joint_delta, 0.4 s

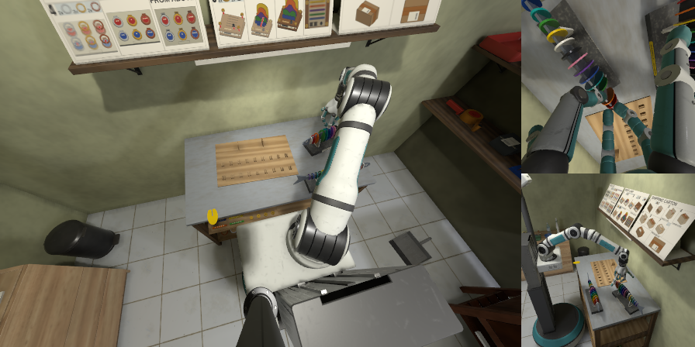R joints 34 53 64 -1 68 -137, 612 -373 217, -7 4 -100, -24 97 5, 19, tips 0 -18 146, 109 -35 133, 10 14 146, -10 14 146, -112 -36 130. Torso joints 766. Base. Head -14 59. Camera 9 167 897, 50 -12 -86, -24 -97 0

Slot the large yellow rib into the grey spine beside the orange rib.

R440379705505417558502t500499500i504498496m501501500r499501500l500500500 B500500500
